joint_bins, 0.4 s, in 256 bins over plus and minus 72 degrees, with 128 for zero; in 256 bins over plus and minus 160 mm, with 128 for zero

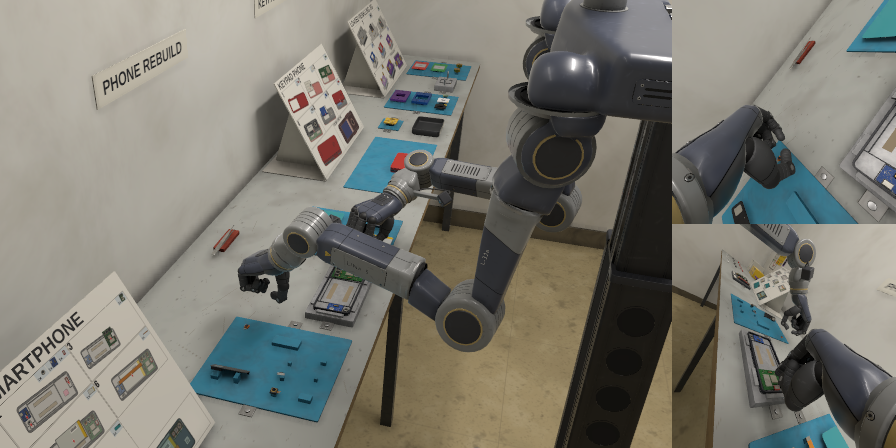R joints 9 -6 4 93 66 -75 -86, 401 -85 69, 22 42 -88, 41 78 47, 0, tips 21 43 81, 18 44 123, 6 43 74, -10 41 66, -22 39 60. L joints 14 17 -25 82 17 -60 -14, 542 111 56, 3 -2 -100, -92 40 -4, 6, tips 17 -32 106, 18 -62 108, 6 -44 74, -10 -40 66, -21 -39 59. Torso joints 689. Base. Camera 120 1131 849, 24 -84 -49, -96 -28 2

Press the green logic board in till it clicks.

124 127 122 123 125 139 127 0 128 128 128 128 128 128 128 128 128 128 128 128 128 128 128 126 131 133 119 111 135 154 15 128 128 128 128 128 128 128 128 128 128 128 128 128 128 128 128 128 128 128
